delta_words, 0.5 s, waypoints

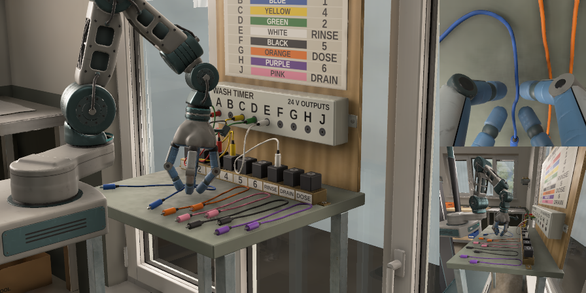R -81 492 1688, -13 98 -11, -3 -12 -99, 27, tips 0 -23 157, 24 0 157, 0 23 157, -23 0 158. Base. Camera 523, -1 23 97, 100 2 0

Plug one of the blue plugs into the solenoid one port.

R left 1 up 17 away 1 open 1t500500500i500500500m500500500r500500500 B500500500
